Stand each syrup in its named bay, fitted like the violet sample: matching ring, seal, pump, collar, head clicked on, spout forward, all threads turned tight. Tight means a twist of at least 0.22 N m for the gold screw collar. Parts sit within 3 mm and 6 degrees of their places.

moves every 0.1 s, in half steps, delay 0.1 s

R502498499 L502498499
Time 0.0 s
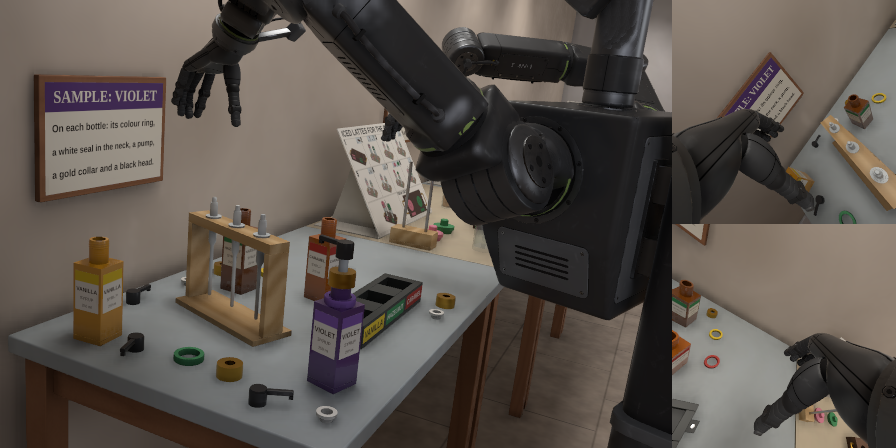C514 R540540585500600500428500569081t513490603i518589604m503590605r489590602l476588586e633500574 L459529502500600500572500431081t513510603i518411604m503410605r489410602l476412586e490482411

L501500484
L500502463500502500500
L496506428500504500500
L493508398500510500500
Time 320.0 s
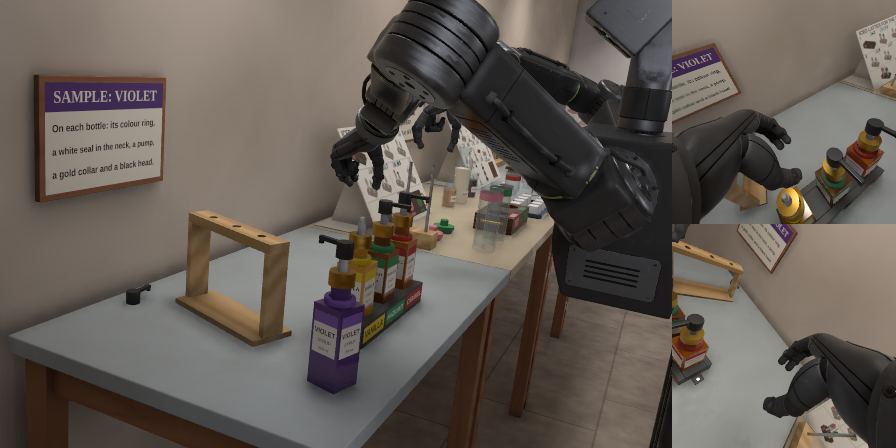C514 R555542593499600499402500520046t512510604i520569605m505569605r491533555l482533550e645516613 L516551522526590535581500441034t512484604i520438605m505437605r492466555l482467550e522500417

B529536500
B524529500
B514518500
hold
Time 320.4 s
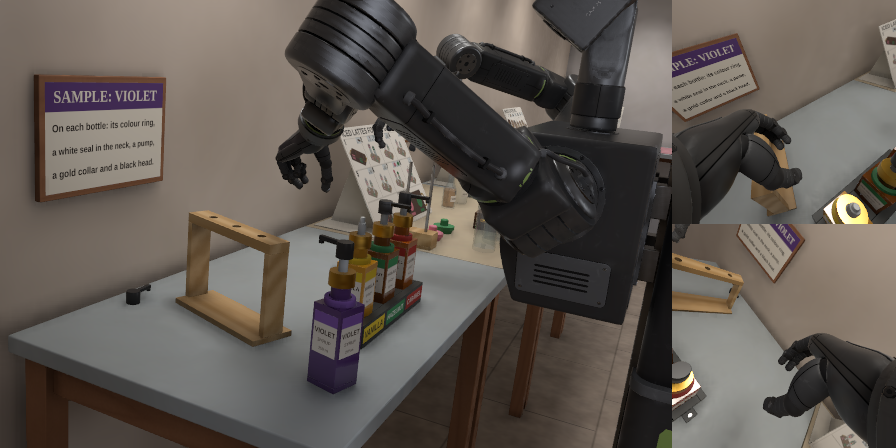C514 R534543583501600500402501520046t512510604i520569605m505569605r491533555l482533550e628517605 L495553512527589536581499441034t512484604i520438605m505437605r492466555l482467550e505500409

hold
hold
hold
L492502496500500500500
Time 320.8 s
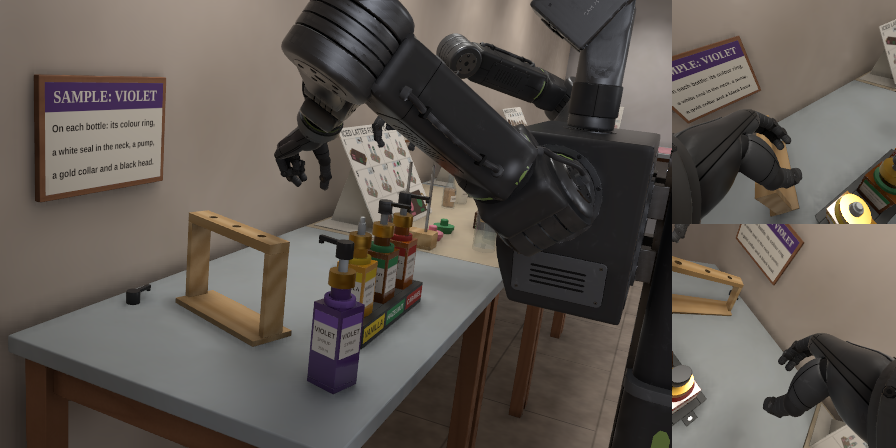C514 R535542583500600500402500520046t512510604i520569605m505569605r491533555l482533550e626517604 L497552513526590536581500441034t512484604i520438605m505437605r492466555l482467550e503499408

hold
hold
hold
hold
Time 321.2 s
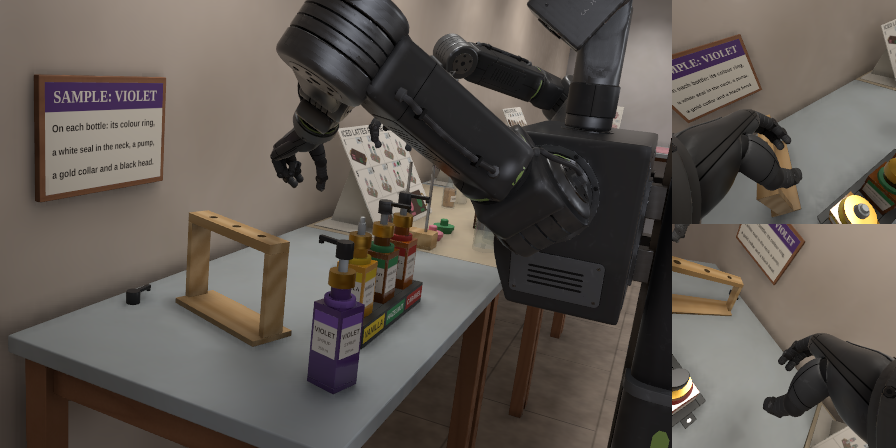C514 R534543583500600500402500519046t512510604i520569605m505569605r491533555l482533550e626517604 L495552512526590536581500441034t512484604i520438605m505437605r492466555l482467550e503499408

hold
hold
L481508500i500499500
L458518502
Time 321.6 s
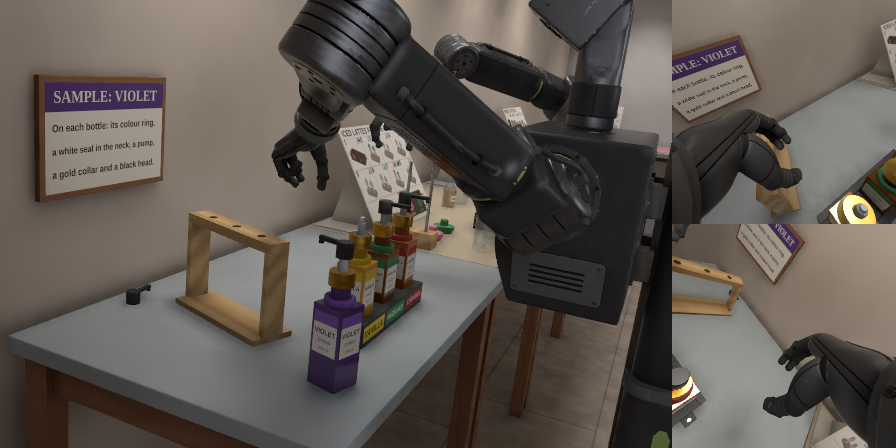C514 R534543583500600500402500520046t512510604i520569605m505569605r491533555l482533550e626517604 L495552512526590536581500441034t512484604i520438605m505437605r492466555l482467550e503499408

L425534505500496500500
L400546506500494500500e466550517
L384554508500492500500e462552524
L376558508501492502500e464550530
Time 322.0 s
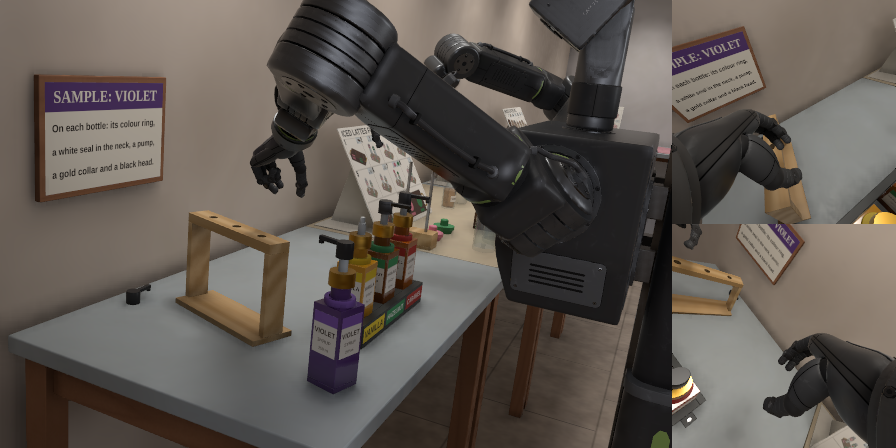C514 R534543583500600500402500520046t512510604i520569605m505569605r491533555l482533550e626517604 L485557513526590536581500442034t512484604i520437605m505437605r492466555l482467550e500504410

L374558509501490502500e467542537
L374558509501490502500e468542541
L374558509501490502500e468544548
L374560509501490502500e468548554
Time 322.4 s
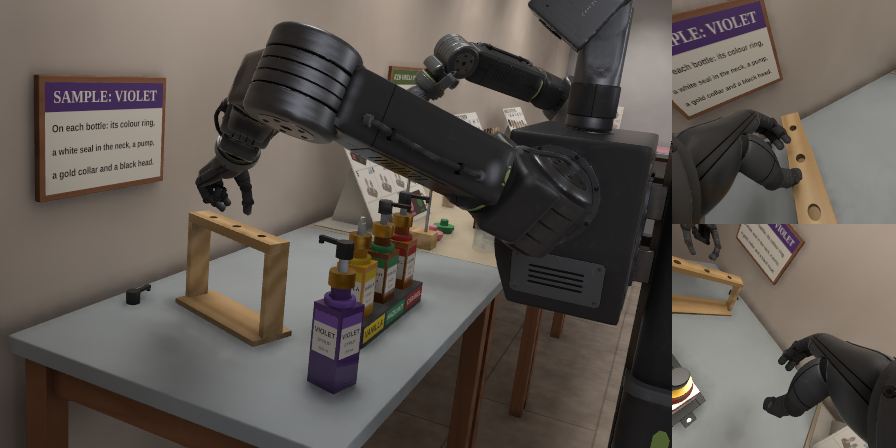C514 R534543583500600500402500520046t512510604i520569605m505569605r491533555l482533550e626517604 L464566515525590537584499446034t512484604i520437605m505437605r492466555l482467550e494511415

L374560509501490502500
L374562511501488502500
L379566518501488502500
L388574525501490504500
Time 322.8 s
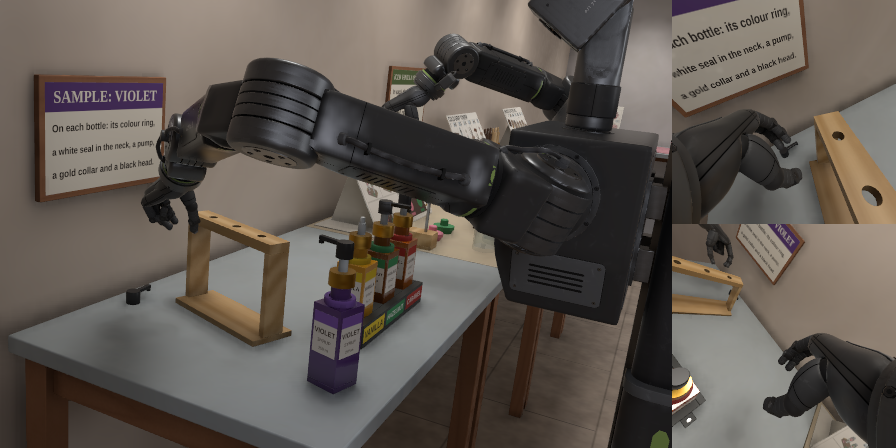C514 R534543583500600500402500520046t512510604i520569605m505569605r491533555l482533550e626517604 L443576517523590538587499450034t512484604i520437605m505437605r492466555l482467550e489521424

L409584537501490504500
L433594545501490504500
L457592545
L476584538501494502500e504562577
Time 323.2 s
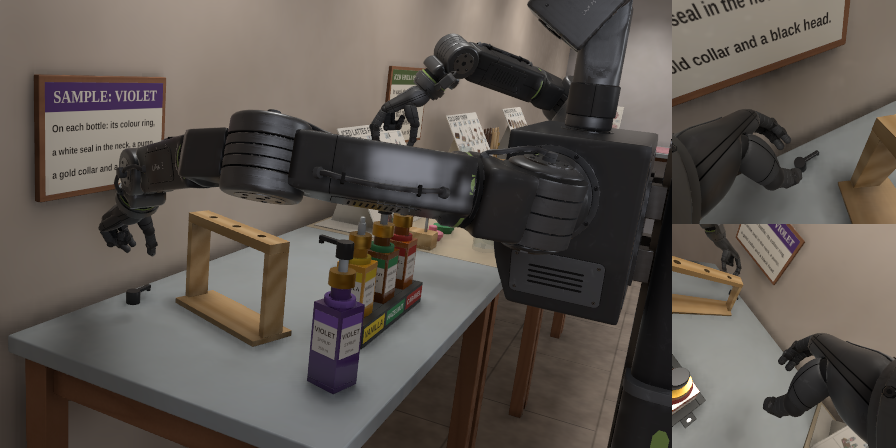C514 R534543583500600500402500520046t512510604i520569605m505569605r491533555l482533550e626517604 L427590522521590539589499454034t512484604i520437605m505437605r492466555l482467550e485534438

L489566523e506544553
L496544512e504532535
L501526504
hold
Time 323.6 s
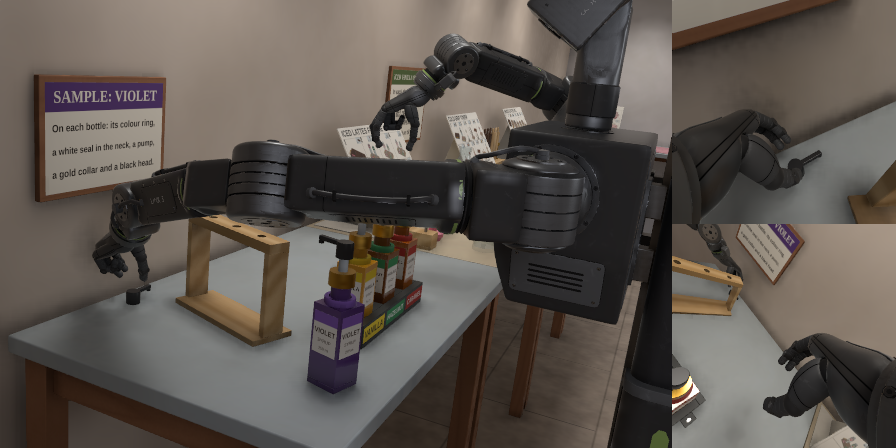C514 R534543583500600500402500520046t512510604i520569605m505569605r491533555l482533550e626517604 L423602527520590539590499456034t512484604i520437605m505437605r492466555l482467550e486543447

hold
hold
L501498497
hold
hold
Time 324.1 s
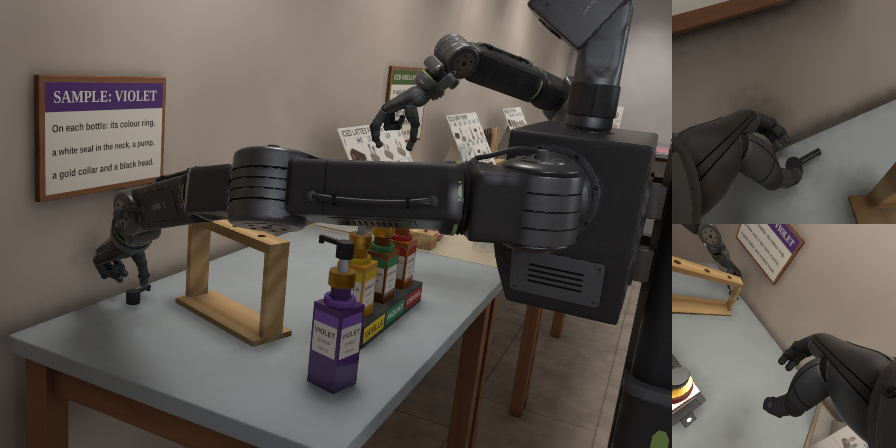C514 R534543583500600500402500520046t512510604i520569605m505569605r491533555l482533550e626517604 L423603528519590539590500456034t512484604i520437605m505437605r492466555l482467550e486544448

L502516499
L502532499
L504538499
L504532499t500498500i500502500m500502500
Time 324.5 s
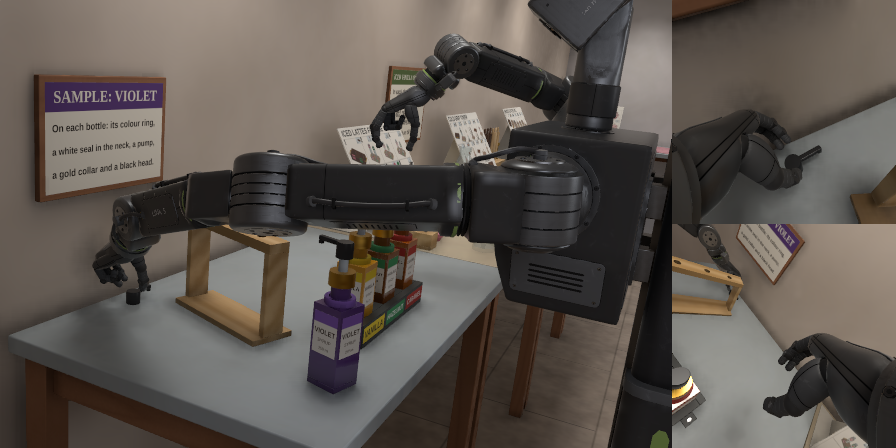C514 R534543583500600500402500520046t512510604i520569605m505569605r491533555l482533550e626517604 L423607528519590539590500456034t512484604i520437605m505437605r492466555l482467550e486546449

L504522499t500492500i500508500m500508500
Lt500489500i500511500m500512500
L501506497t500490500i500511500m500510500
L501500497t501495499i499501500m500502499
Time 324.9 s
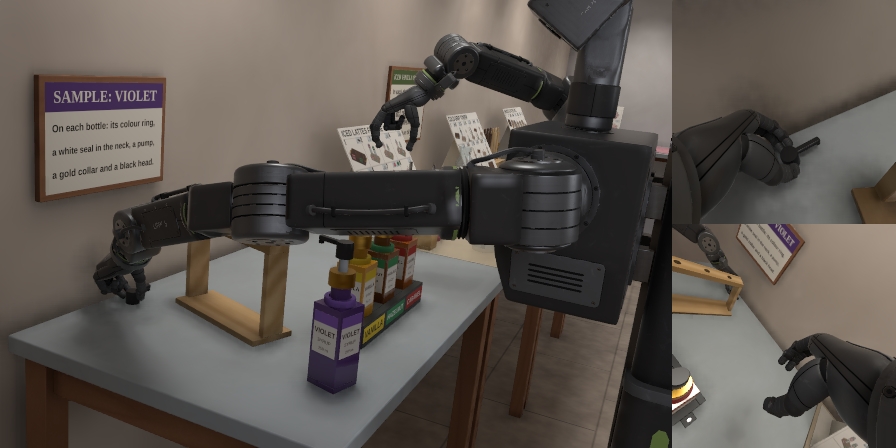C514 R534543583500600500402500520046t512510604i520569605m505569605r491533555l482533550e626517604 L423610528519590539590500456020t512477605i520445605m506445606r492466555l482467550e487549450

Lt502484495i499504498m499505497r500500498l500500498
Lt503474489i498509496m499510494
Li498512496m499511495r500500497
Lt502475489i498514495m500514494l501500498
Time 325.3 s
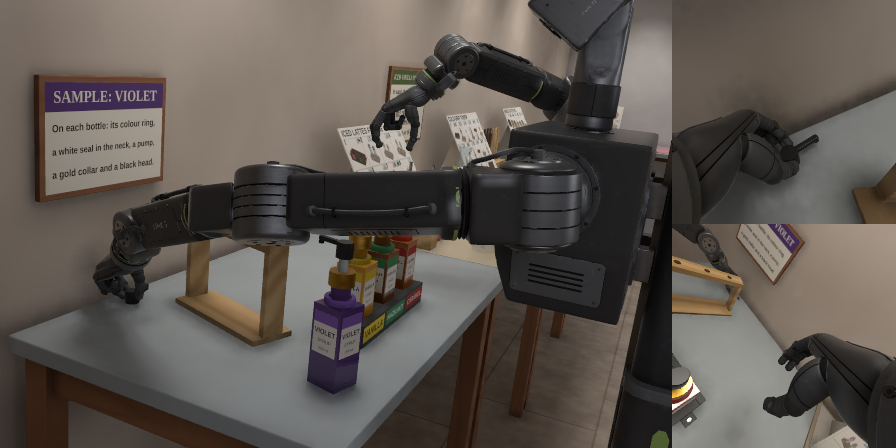C514 R534543583500600500402500520046t512510604i520569605m505569605r491533555l482533550e626517604 L423611528519590539590500456017t513474604i520444605m505445605r492466554l482467548e487549450

L501486497t502476490i498515495r500500498
L501466497r500500498l501500498
L501432497500506500500r500500498l500500498
L504398499500512500500
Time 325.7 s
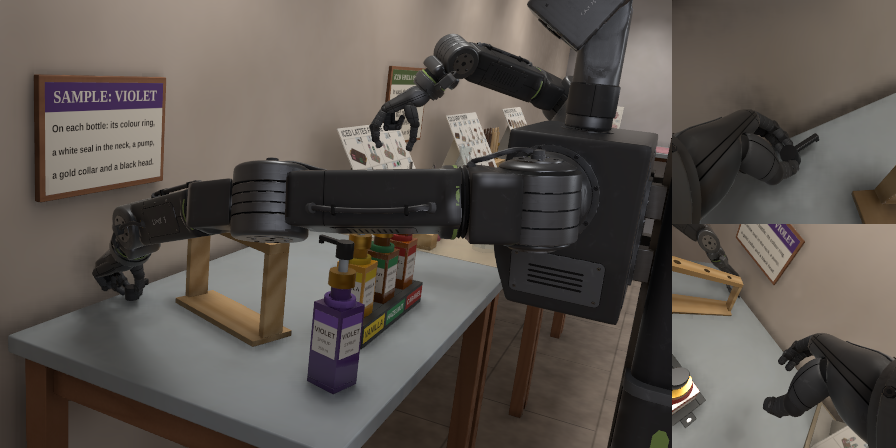C514 R534543583500600500402500520046t512510604i520569605m505569605r491533555l482533550e626517604 L423608528519590539590500456017t513474604i520445605m506445605r492466551l483467546e487548449

L504374499500524500500r500500498l500500498
L506364498500538500500e498456507
L516364496500548500500
L532368495502556499500t501475490i498514496r499499498l500499499
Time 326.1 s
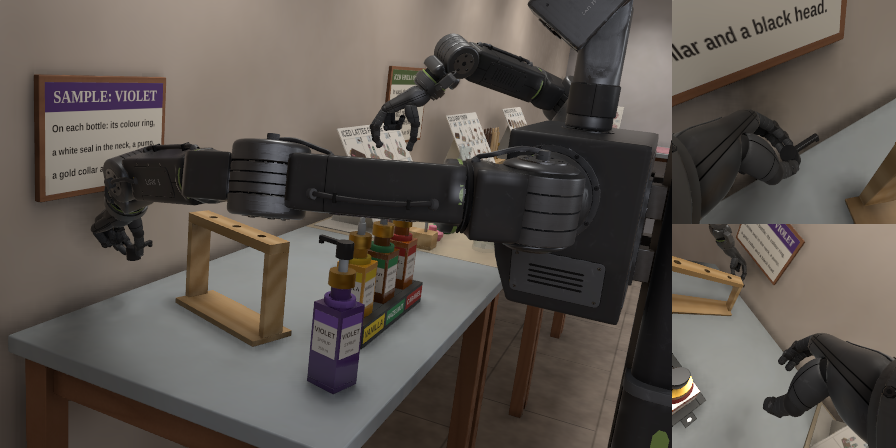C514 R534543583500600500402500520046t512510604i520569605m505569605r491533555l482533550e626517604 L423588528524590536583500444017t513474604i520445605m506445605r492466549l482467544e486541447

L557380492502558499500
L583398487502558499500
L603418484500558500500
L618440479499558498500e500472447
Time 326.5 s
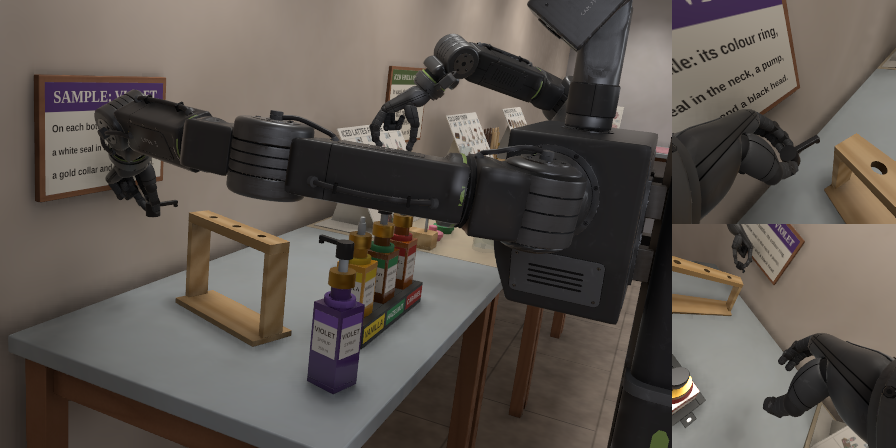C514 R534543583500600500402500519046t512510604i520569605m505569605r491533555l482533550e626517604 L433569527534590527561501420017t512475604i520446605m506445605r491465548l482466543e486534446

L626456478499560498500
L632466478499560498500
L635470479499560498500
L635470479499558498500e502490470
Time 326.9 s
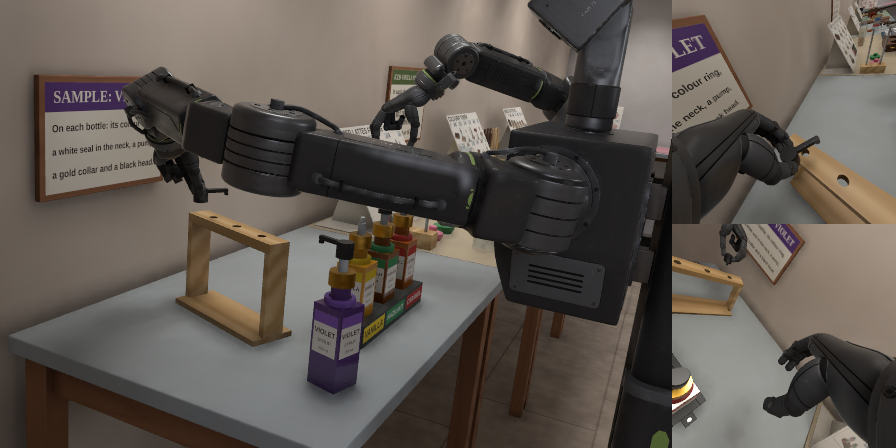C514 R534543583500600500402500519046t512510604i520569605m505569605r491533555l482533550e626517604 L454561524541590514531500405017t512475604i520446605m506445605r491465547l482466543e486530436

L635470479499558498500
L635470479499558498500
L635472479499560496500
L633472480499560496500e501494502
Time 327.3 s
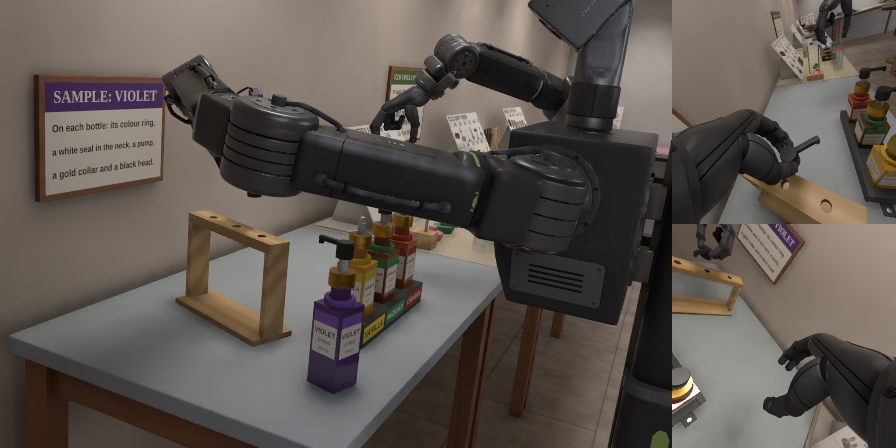C514 R534543583500600500402500519046t512510604i520569605m505569605r491533555l482533550e626517604 L476556520543591500499500400017t511475604i520446605m506445605r491465547l482466543e486528431

L635472479499558496500t504475489r500499499l500499500e501490504
L635472479499558498500e500488513
L635478479499554498500e500492517
L633488480499546498500e500498511
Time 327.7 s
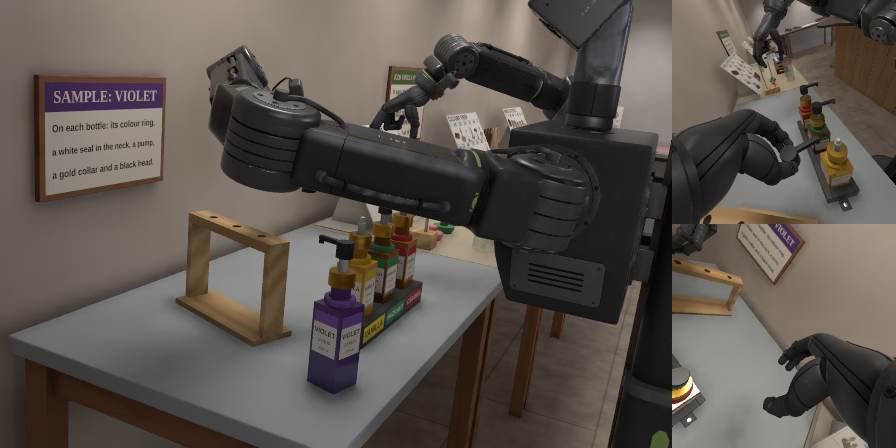C514 R534543583500600500402500519046t512510604i520569605m505569605r491533555l482533550e626517604 L498552517540590485466500406017t512475604i520446605m506445605r491465547l482465543e487527431

L617508482499534498500e499502509
L590530485499522498500
L557542488
L531542493
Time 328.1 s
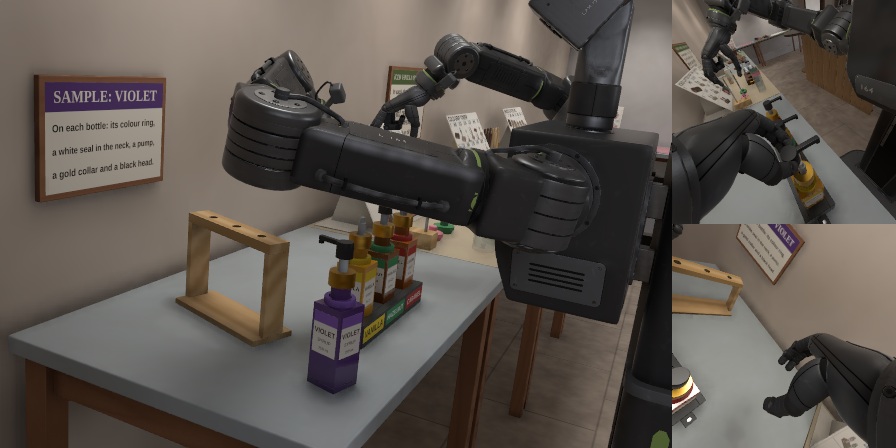C514 R534543583500600500402500519046t512510604i520569605m505569605r491533555l482533550e626516604 L515554514537590478449500414017t512475604i520445605m506445605r491465547l482465543e486526432

L513530495
L506518498
hold
L501502497
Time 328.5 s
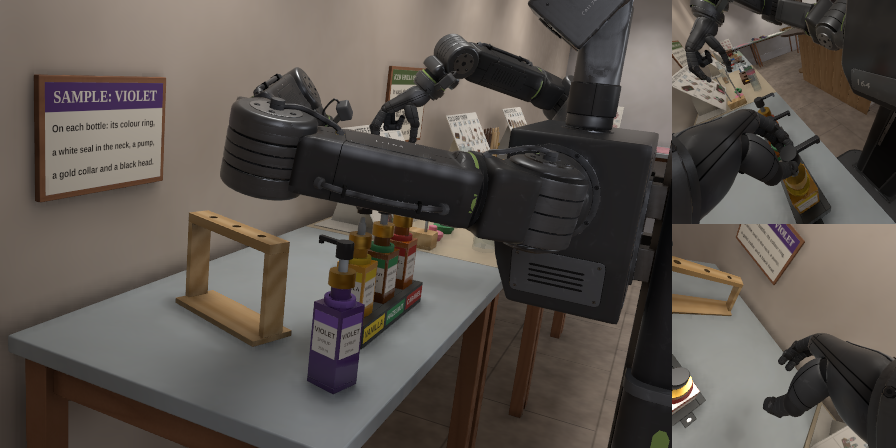C514 R534543583500600500402500520046t512510604i520569605m505569605r491533555l482533550e626516604 L518558514537590477448500415017t512475604i520445605m506445605r491465547l482465543e486529431

hold
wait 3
L501500497503500501500
L500502500508498506500
L500504500511498507500
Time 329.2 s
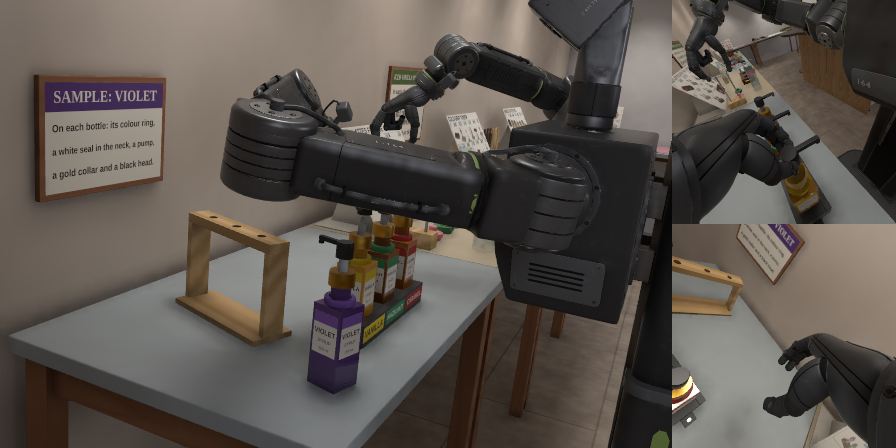C514 R534543583500600500402500520046t512510604i520569605m505569605r491533555l482533550e626516604 L518559514537590478448500415017t512475604i520445605m506445605r491465547l482465543e486529431

L499506498
L501506497
L501506497
L501508497
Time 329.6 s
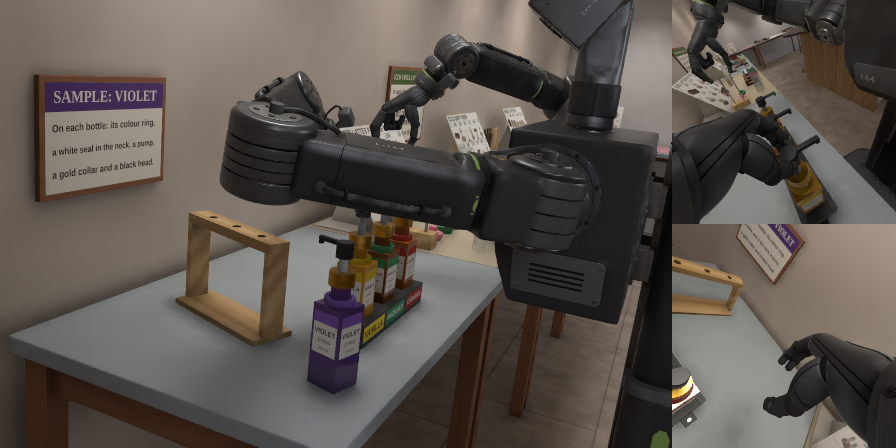C514 R534543583500600500402500520046t512510604i520569605m505569605r491533555l482533550e626516604 L518560514535592482449503414017t512475604i520445605m506445605r491465547l482465543e486530430

L501510497
L501512497
L501514497
L501516497
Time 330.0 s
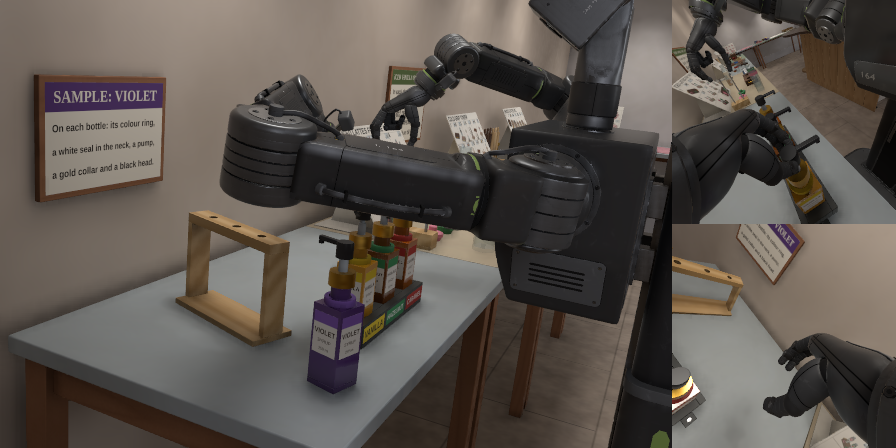C514 R534543583500600500402500520046t512510604i520569605m505569605r491533555l482533550e626516604 L518561514535592482449503414016t513474604i520445605m506446605r491465547l482465543e486531430

L501518497
L501518497
L501498497
hold
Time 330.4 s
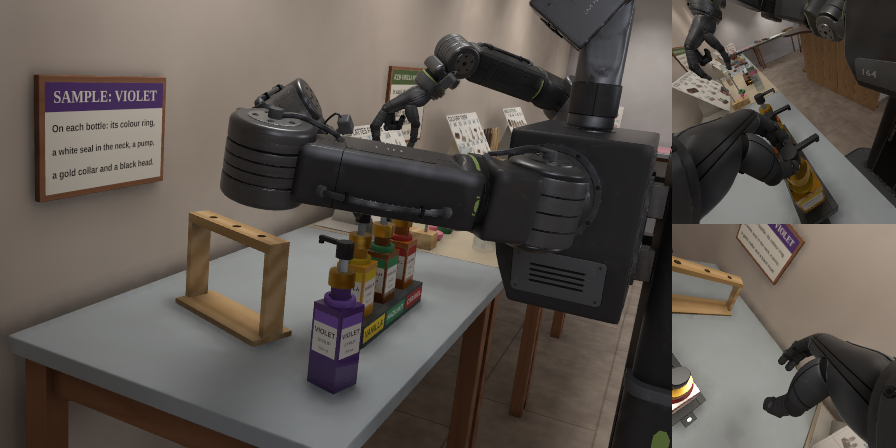C514 R534543583500600500402500520046t512510604i520569605m505569605r491533555l482533550e626516604 L517563514535592482449503414016t514475604i520445605m506446605r491465547l482465543e486532430

hold
hold
hold
hold
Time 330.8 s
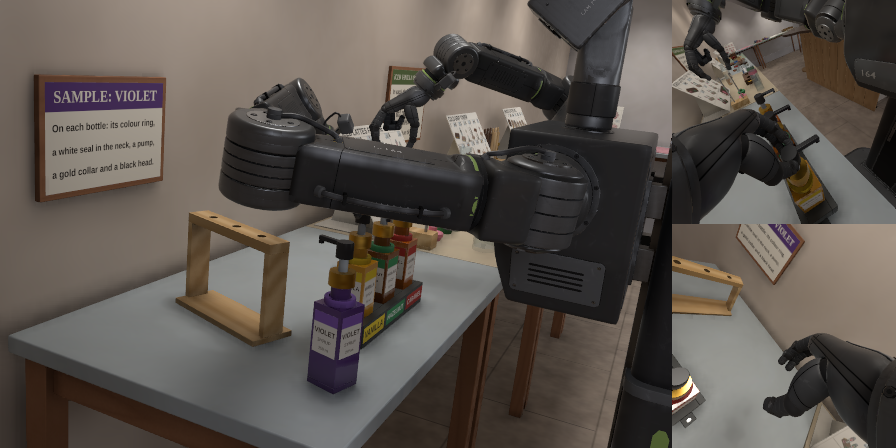C514 R534543583500600500402500520046t512510604i520569605m505569605r491533555l482533550e626516604 L517562514535592482449502414017t513474604i520445605m506446605r491465547l482465543e486532430

L501498497
L501500497t502481494i499511496m499510496r500499500
Lt501493498i500504499m499504499r500499500
L501500497t500501500i500499500m500499500r500501500
Lt500501500i499498500r500501500
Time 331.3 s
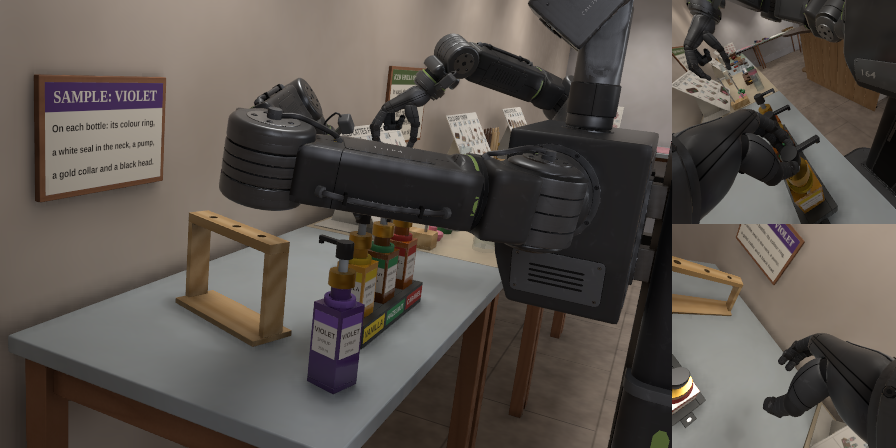C514 R534543583500600500402500520046t512510604i520569605m505569605r491533555l482533550e626516604 L518562514535592482449503414018t513476604i521445605m505445605r491464547l482465543e486532430

Lt500501500i499498500m501498500
Lt500502500i499498500m500498500
Lt500503500i500497500m500496500
L501500497500498500500i500497500
Lt500502500i500499500m500499500r500500501l500500501
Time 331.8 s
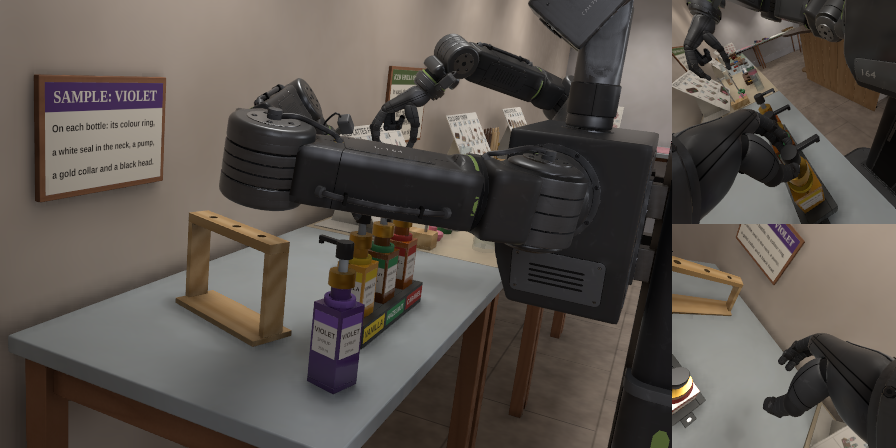C514 R534543583500600500402500520046t512510604i520569605m505569605r491533555l482533550e626516604 L517562514535592482449503414024t513478604i520441606m506442605r492465547l482465543e486532430

Lt500502500r500500503
Rt500498500i500503500m500503500 L501496497t500504501i500498500m500498500r500501503l500502504
Rt500492500i500508500m500508500 L501476497r500501505l500501503
Rt500488500i500511500m500511500 L501454496t500503500m499498500l501501505
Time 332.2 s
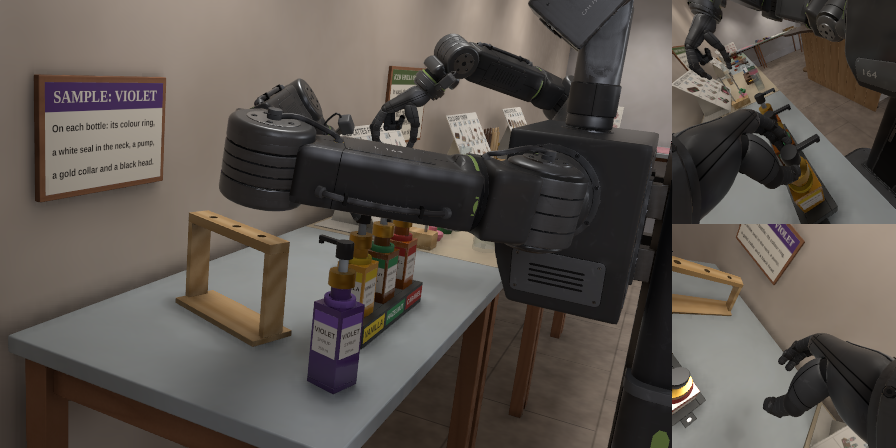C514 R534543583500600500402500519047t512510604i520569605m505569605r491533555l482533550e626516604 L518562514535592482450503414029t513481604i520440606m506440605r492465550l482466545e486532429

L496438484502494506500t500507500i500494500m499493500r500500504
L490436472502486512500t500512500i500489500m500488500r500500502l501501502
L485442457505476520500t500516500i500484500m500484500r500500502l500500501e518456436
L481450447507470525500t500513500i500487500m500487500l500500501
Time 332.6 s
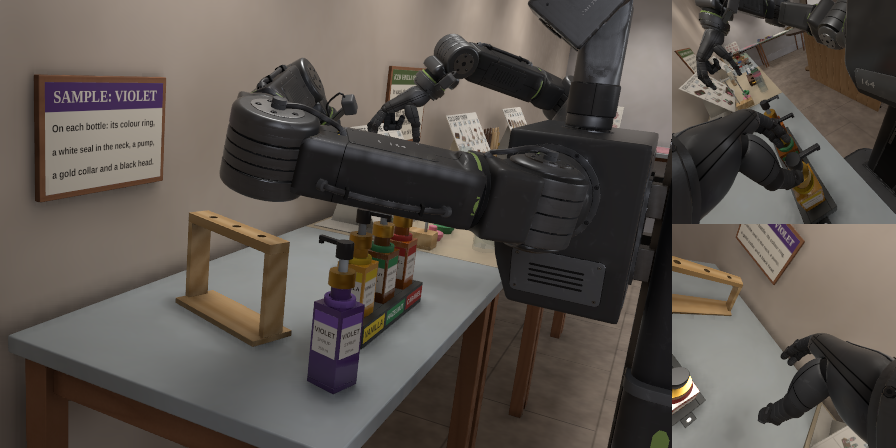C514 R534543583500600500402500520069t512498604i520580605m505580605r491533555l482533550e626516604 L517554512533593484452502412044t513489605i520432606m505432606r492466554l482467549e487528427

L478458440508466529500
L478462438508464529500
L475464437506464530500
L475468437506464530500
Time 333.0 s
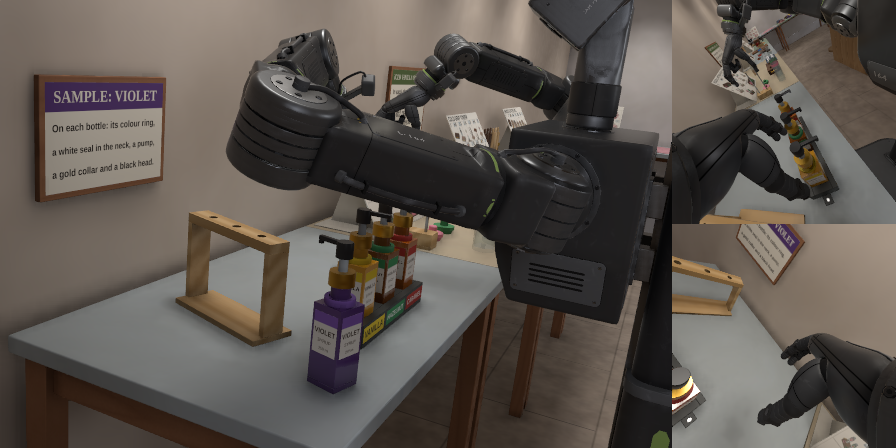C514 R534543583500600500402500519070t512498604i520580605m505580605r491533555l482533550e626516604 L513547504520598493469500405070t512502605i520420606m505419606r492466555l482467550e491521413

L475470437506466530500
L477472440505470526500
L482476451504478518500
L487482464501488510500
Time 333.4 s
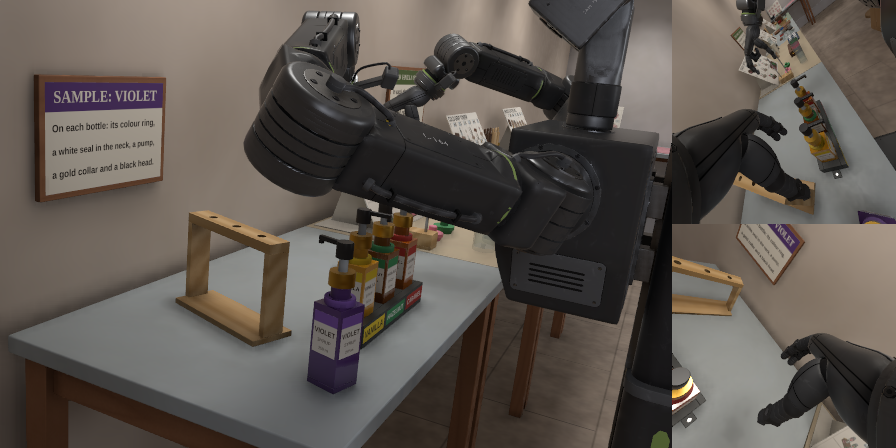C514 R534543583500600500402500519070t512497604i520580605m505580605r491533555l482533550e626516604 L508542494505600499489500401070t512502605i520420606m505419606r492466556l482467550e498520400

L493488479
hold
L501498496
hold
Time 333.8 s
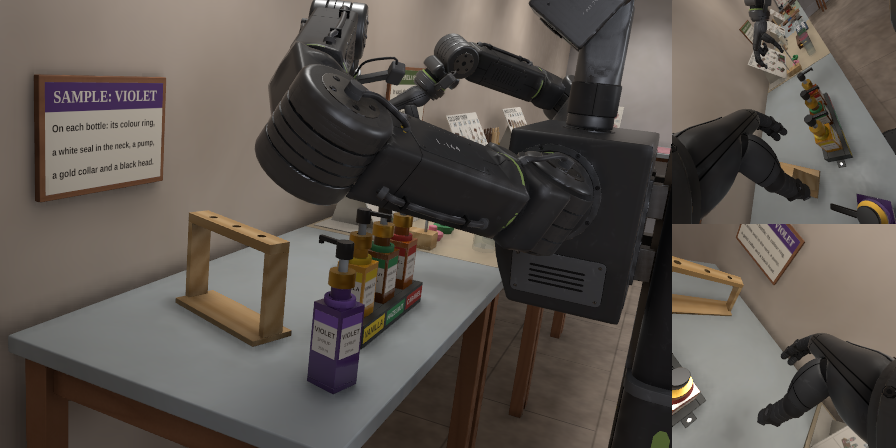C514 R534543583500600500402500520070t512497604i520580605m505580605r491533555l482533550e626516604 L506539489500600500494500400070t512502605i520420606m505419606r492466556l482467550e500520396

hold
hold
hold
hold
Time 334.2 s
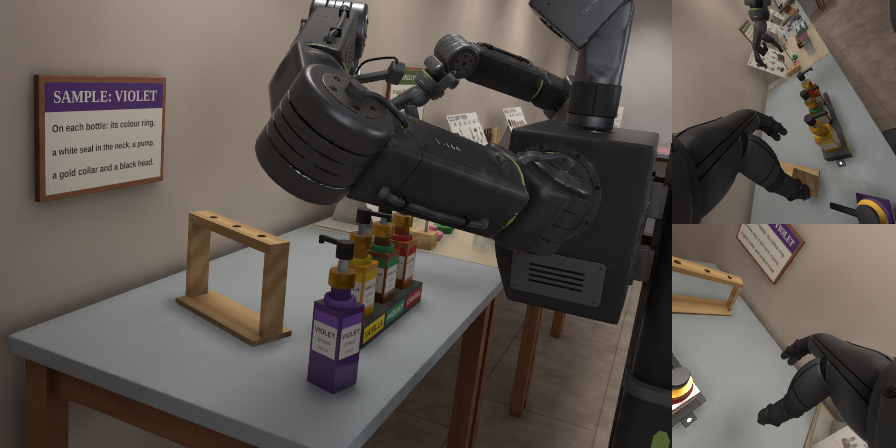C514 R534543583500600500402500519070t512497604i520580605m505580605r491533555l482533550e626516604 L506539489500600500494500400070t512502605i520420606m505419606r492466556l482467550e501520396

hold
hold
hold
hold
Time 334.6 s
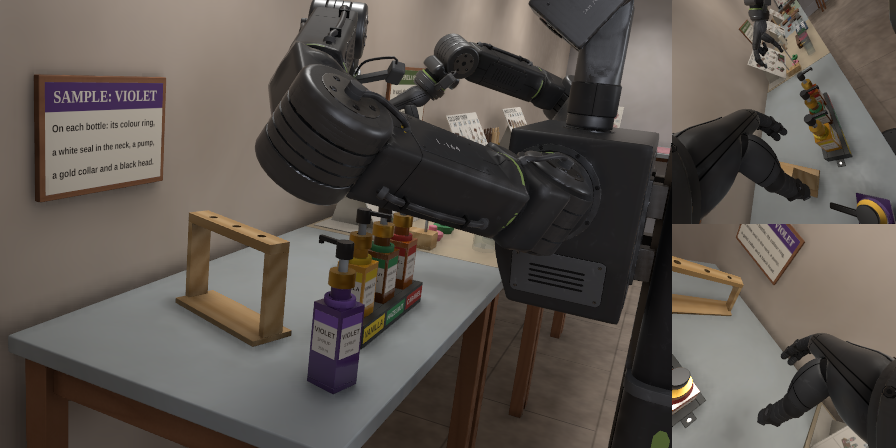C514 R534543583500600500402500520070t512497604i520580605m505580605r491533555l482533550e626516604 L506539489500600500494500400070t512502605i520420606m505419606r492466556l482467550e501520396

done
